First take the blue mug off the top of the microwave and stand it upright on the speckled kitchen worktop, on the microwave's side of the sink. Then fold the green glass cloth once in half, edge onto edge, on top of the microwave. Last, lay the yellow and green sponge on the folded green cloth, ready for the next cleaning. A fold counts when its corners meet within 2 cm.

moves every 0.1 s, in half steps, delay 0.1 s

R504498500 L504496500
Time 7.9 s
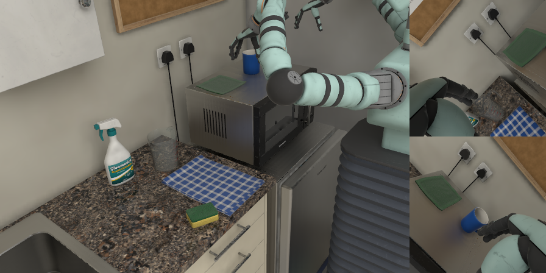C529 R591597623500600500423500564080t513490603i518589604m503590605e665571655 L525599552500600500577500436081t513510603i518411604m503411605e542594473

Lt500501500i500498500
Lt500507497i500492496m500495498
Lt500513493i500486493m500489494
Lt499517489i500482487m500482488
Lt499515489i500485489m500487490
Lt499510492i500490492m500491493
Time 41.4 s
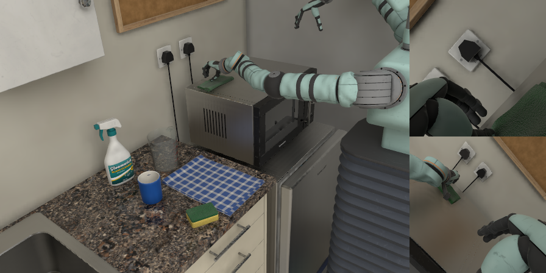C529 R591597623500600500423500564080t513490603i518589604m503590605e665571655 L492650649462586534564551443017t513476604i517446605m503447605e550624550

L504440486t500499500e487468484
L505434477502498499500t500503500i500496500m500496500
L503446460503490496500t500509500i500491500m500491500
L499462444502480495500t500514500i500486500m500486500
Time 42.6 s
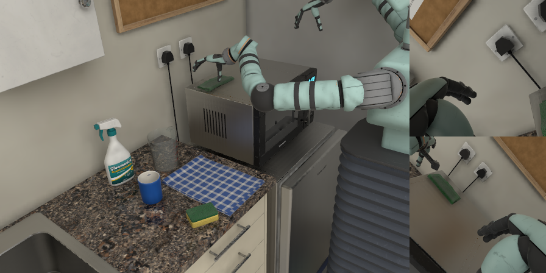C529 R591597623500600500423500564080t513490603i518589604m503590605e665571655 L491633609462590521589542481081t513514601i517406601m503405602e536623523

L496498404502464487500t500507495
L495502403500464488500
L496504404500464488500
L495508407502464487500e498512462
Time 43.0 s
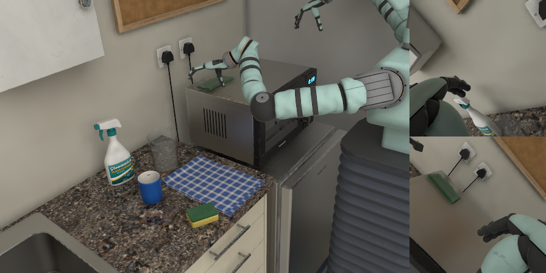C529 R591597623500600500423500564080t513490603i518589604m503590605e665570655 L489633588465593513594535505081t513526594i518395594m503395595e535627513

L495512407502464487500e499510460
L496516409503466489500
L495522407506476490500
L495528403511488492500
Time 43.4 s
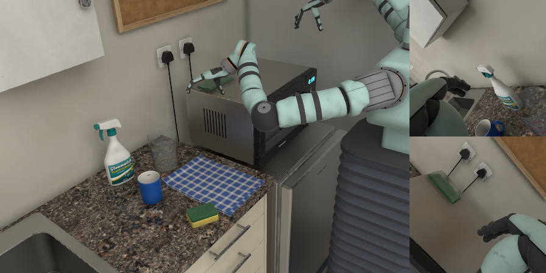C529 R591597623500600500423500564080t513490603i518589604m503590605e665570655 L488636568470595508592526530081t513527593i518395594m503394595e535630503

L496534397519500492500
L497538394522506495500
L496542397523508496500
L497546402521510497500
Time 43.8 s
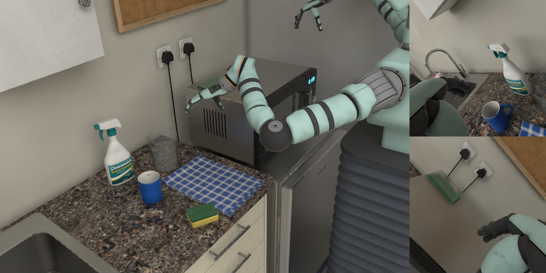C529 R591597623500600500423500564080t513490603i518589604m503590605e665571655 L487644546475595520592517535081t513527593i518395594m503394595e540633478

L498550408521510497500
L498554412523510496500e574518405
L498558412523510496500e580534420
L499560410523508496500
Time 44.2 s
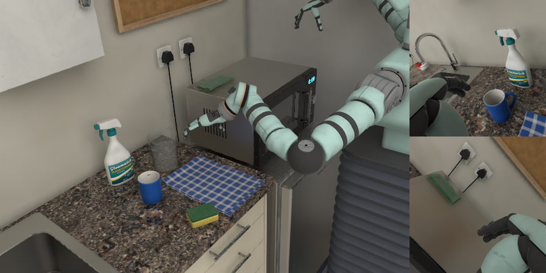C529 R591597622500600500423500564080t513490603i518589604m503590605e665571655 L486655526479590538595509530081t513527593i518395594m503394595e554635453

L497562411523508496500
L493568417521508497500
L491574425518506499500
L490580435513504500500
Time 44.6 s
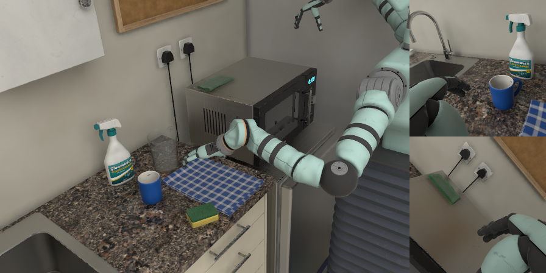C529 R591597622500600500423500564080t513490603i518589604m503590605e665571655 L485669507485583554597502524081t513527593i518395594m503394595e571644441

L487580450
L487574464
L489558476500500500500
L492540486
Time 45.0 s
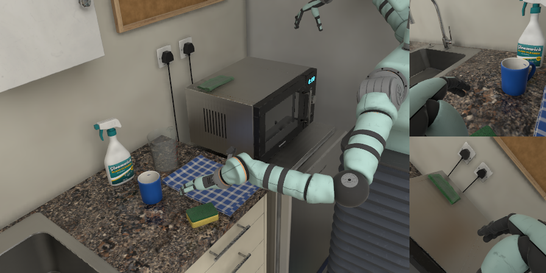C529 R591597623500600500423500564080t513490603i518589604m503590605e665571655 L481687495487579560598500522081t513527593i518395594m503394595e577651441

L499520494
hold
hold
hold
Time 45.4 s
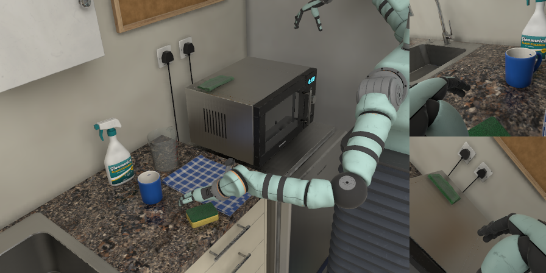C529 R590597623500600500423500564080t513490603i518589604m503590605e665571655 L480693493487579560598500522081t513527593i518395594m503394595e577653443

hold
hold
L501494502
L502492504
hold
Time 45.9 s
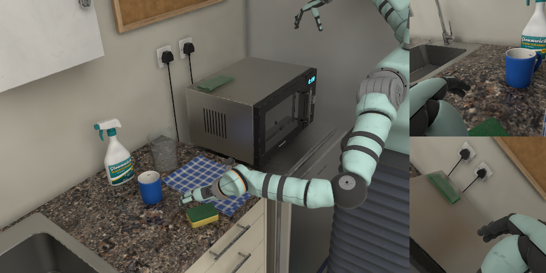C529 R591597623500600500423500564080t513490603i518589604m503590605e665571655 L480693493487579560598500522081t513527593i518395594m503394595e577653443

hold
L503514505t500499501i500501501m500501501
L502532508t500498501
L502540508500502500500m500502501
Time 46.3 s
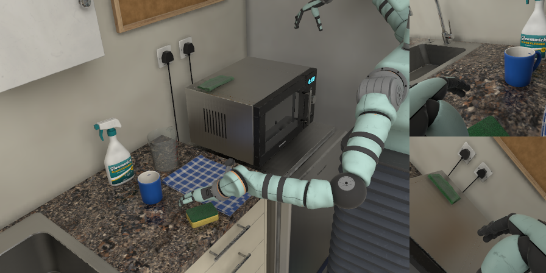C529 R591597623500600500423500564080t513490603i518589604m503590605e665571655 L480695494487579560598500522081t513526594i518395594m503395595e577654444

L502544508t500496503i500505504m500505504
L502546508t500497502
L502544508
L501536506t500498501
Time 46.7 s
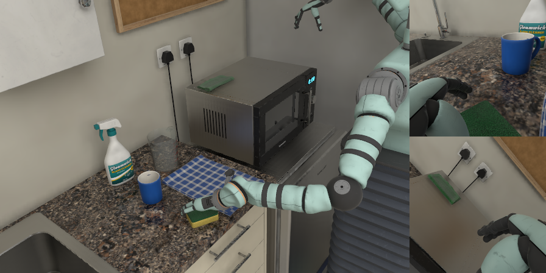C529 R590597623500600500423500564080t513490603i518589604m503590605e665571655 L480706496487579560598500521081t513523596i517400598m503399599e576659447

L502528504t500500501i500502501m500501500
L503514501t500496502i500505502m500503501
L503502501t500499501i501500500m501500500
Li500499499m500499499
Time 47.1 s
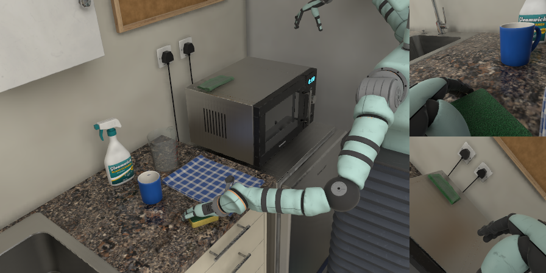C529 R591597623500600500423500564080t513490603i518589604m503590605e665571655 L480712497487579560598500521081t513521598i517403599m503401600e576662450

Lt499499501i500501501m500502502
Lt499493504i500508505m500509505
Lt500489506i500511506m500512506
Lt500489505i500512505m500513504
Lt500491504i500513503m500512502
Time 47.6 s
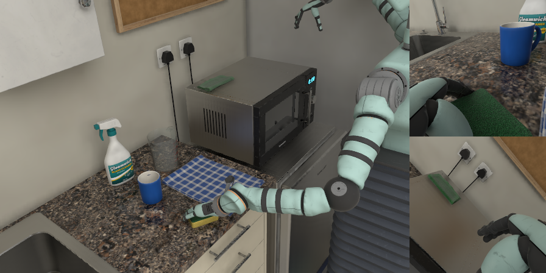C529 R591597623500600500423500564080t513490603i518589604m503590605e665571655 L480712497487579560598500521081t513516601i518407602m504408604e576662451

Lt500488503m500511501
Li500508501m500505500
Lt500499500i500507501m500505500
hold
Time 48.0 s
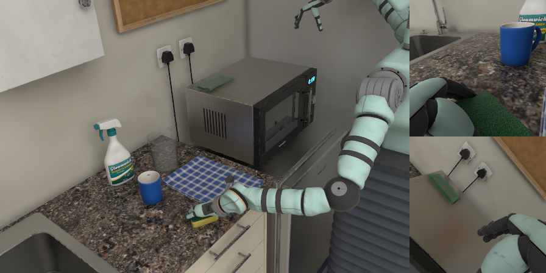C529 R591597623500600500423500564080t513490603i518589604m503590605e665571655 L480712496487579560598500521080t513510603i518417605m504417606e576662450

Lm500505500
Lt499500501m500505500
Lt499492503m500501500
Lt499484505i500508501m500503500
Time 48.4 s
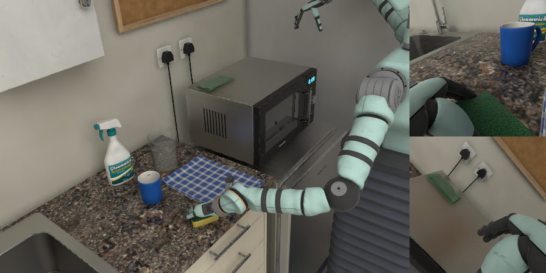C529 R590597623500600500423500564080t513490603i518589604m503590605e664571655 L479712497487579560598499521081t514514602i518419605m504419605e576662451

Lt500478505i500512501m500505500
L504494500t500479504
L504480498t500482503i500511500m500506500
L501464497t499484502i499510500m500506500
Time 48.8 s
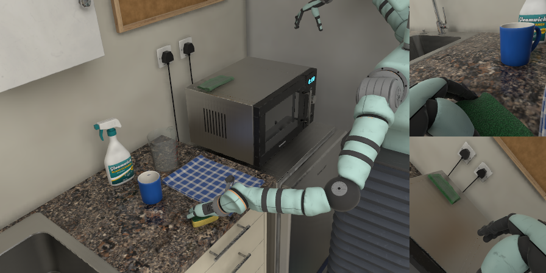C529 R591597623500600500423500564080t513490603i518589604m503590605e665571655 L480711496487579560598499521069t514504605i518424606m504421605e576662450

L501452497
L503444496t500487501i500508500m500505500
L505448497t500489500i500507500m500505500
L505460497t501489500i500507500
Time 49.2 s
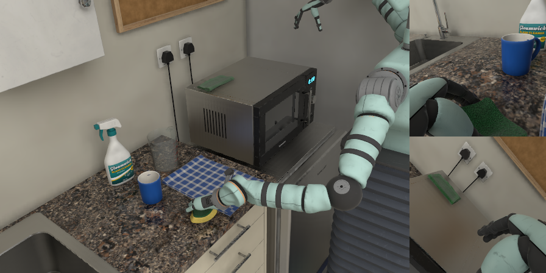C529 R590597623500600500423500564080t513490603i518589604m503590605e665571655 L479702496487579560598500521058t513496607i517429606m504423606e576658447

L504478498i500507499m500505499
Lt500491499m500505499
Lt500491499i500506499m500506499
Lt500494499i500504500
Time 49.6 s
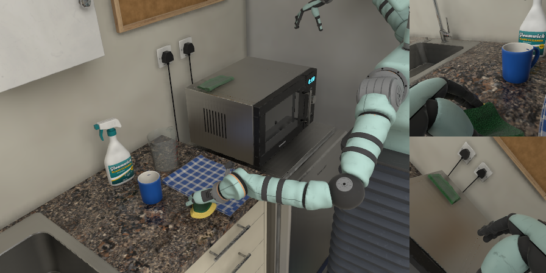C529 R591597623500600500423500564080t513490603i518589604m503590605e665571655 L480698495487579560598500521051t513492606i518432606m504425605e576655445

Lt500498499i500502500
L505492502t500501499i500501500m500503500
L508476507t500501499i500500499
L511456512501498502500t500499500
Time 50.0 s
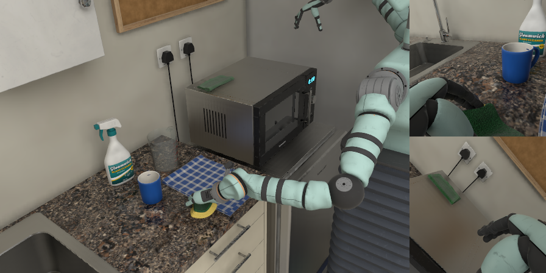C529 R590597623500600500423500564080t513490603i518589604m503590605e665571655 L480697495487579560598500521053t513495605i518432606m504426605e576655445

L514434522t500498500
L517420532500498500500t500497500i500501500
L519412544500498500500t500497500e488480495
L520414553500498500500i500501500
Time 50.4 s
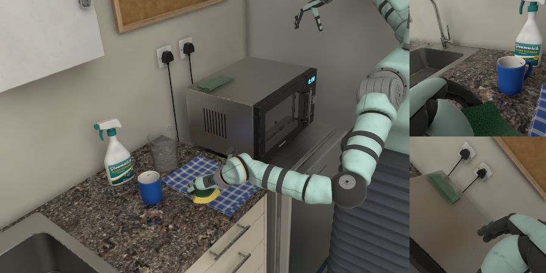C529 R591597623500600500423500564080t513490603i518589604m503590605e665571655 L482685500486579560597500523059t512500604i518431605m504426605e576651442

L516418562500496500500
L515422569500496500500t500496500i500501500
L514428576500496500500m500502500
L513432582500496500500
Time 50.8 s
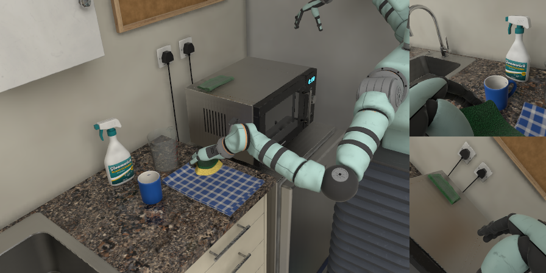C529 R591597623500600500423500564080t513490603i518589604m503590605e665571655 L485667513484579559597500526061t512501604i518430605m504426605e570647444

L511436583
L512438585502496499500
L512438585502496499500
L512438585501496502500
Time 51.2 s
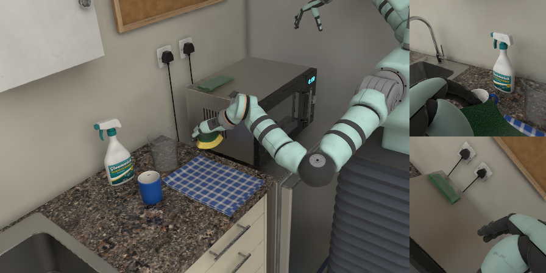C529 R590597623500600500423500564080t513490603i518589604m503590605e665571655 L487654532482579559596500529061t512501604i518429605m504425605e557641453

L513440586
L512444589500498500500
L513450591500496500500
L512454594502496499500
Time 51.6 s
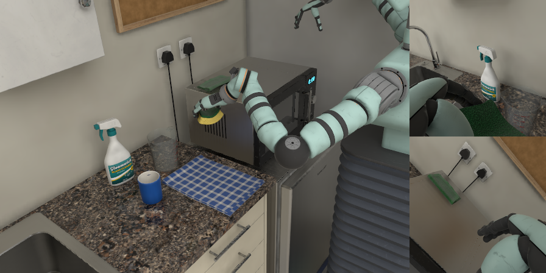C529 R591597623500600500423500564080t513490603i518589604m503590605e665571655 L489642551481579558595500532061t512501604i518429605m504425605e545637469

L513460595503496501500
L514466597504496503500
L515472599506496503500
L515480599509496504500
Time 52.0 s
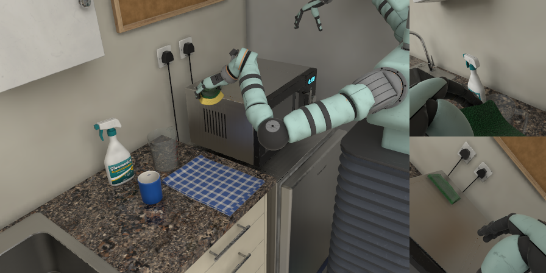C529 R590597623500600500423500564080t513490603i518589604m503590605e665571655 L491633572478578558594500535061t512501604i518429605m504425605e537634490

L513486600510498506500
L513492600512498505500
L513500600512496505500
L513506600512496505500
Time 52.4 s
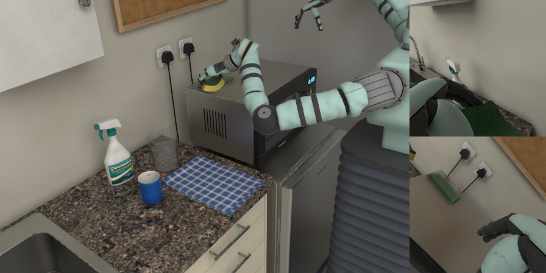C529 R591597623500600500423500564080t513490603i518589604m503590605e665570655 L493631595474574562593500538061t512501604i518429605m504425605e536634511

L514510597512496505500
L514512597510496506500
L512512598510498506500
L511512596511498503500e530476577
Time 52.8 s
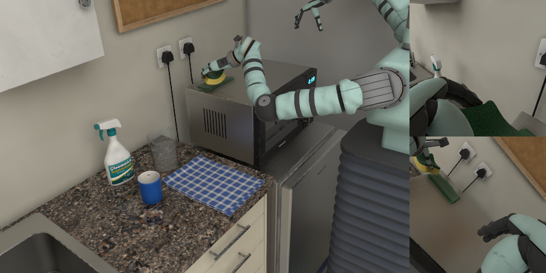C529 R591597623500600500423500564080t513490603i518589604m503590605e665570655 L495633618470568567591501541061t512501604i518429605m504425605e541633530

L512512589511498503500e533472573
L511510578509498504500
L507508560508498502500
L505506538506498503500
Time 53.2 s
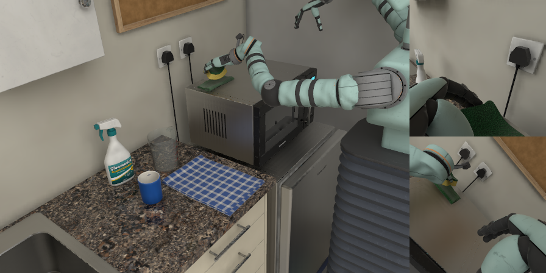C529 R591597623500600500423500564080t513490603i518589604m503590605e665570655 L498635638467563571591500542061t512501604i518429605m504425605e548628547

L502502517
hold
hold
hold
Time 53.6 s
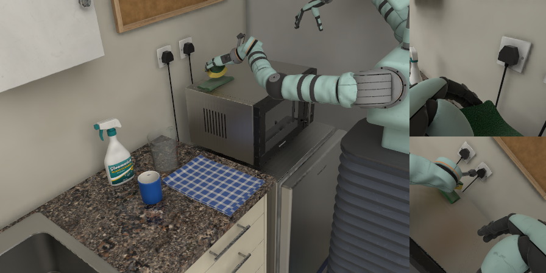C529 R591597623500600500423500564080t513490603i518589604m503590605e665570655 L498636644465560572590501543061t512501604i518429605m504425605e552626552

hold
L500500496
L499500494
hold
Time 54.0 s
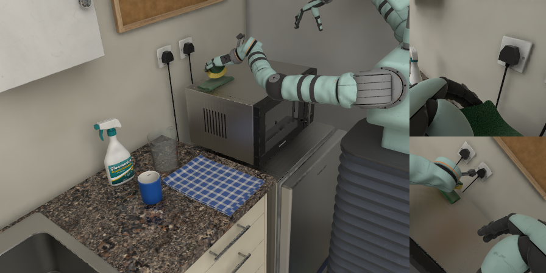C529 R591597623500600500423500564080t513490603i518589604m503590605e665570655 L498637644465560572590501543061t512501604i518429605m504425605e552626552

hold
L503512496
L503526496
L503532496
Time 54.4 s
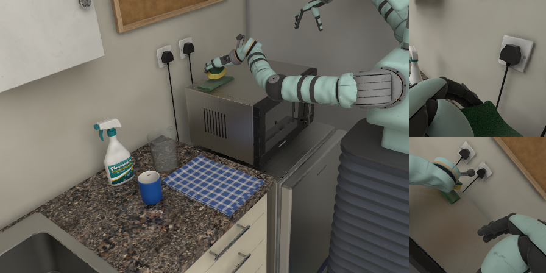C529 R591597623500600500423500564080t513490603i518589604m503590605e665570655 L498638644465560572590501543061t512501604i518429605m504425605e552627551

L501534497
L501530497
L503526496t500497501
L503516496t500502500i500496500m500498500
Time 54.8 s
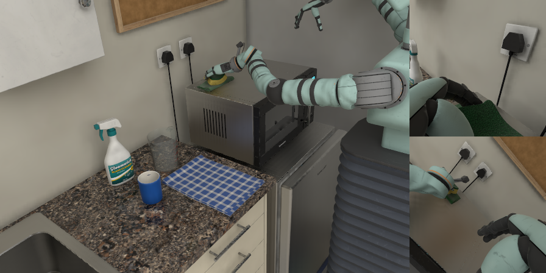C529 R591597623500600500423500564080t513490603i518589604m503590605e665570655 L498645644465560572590500543061t513501604i518429605m504425605e553631551

Lt499509499i500485499m499487499
Lt499512496i500479496m499481497
Lt498511496i500482495m500483496
Lt498507496i499488495m500488496
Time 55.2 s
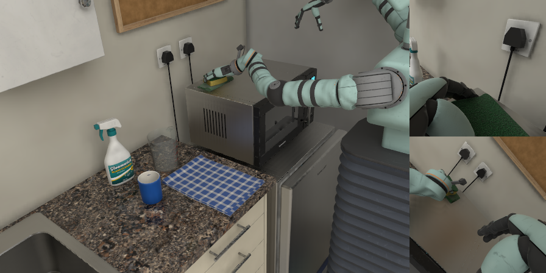C529 R591597623500600500423500564080t513490603i518589604m503590605e665570655 L498648644465560572590500543081t514511603i518414604m503413605e553632551

Li500495498m500496498
Li499500500m500500501
Li500502501m500502501
Li500502501
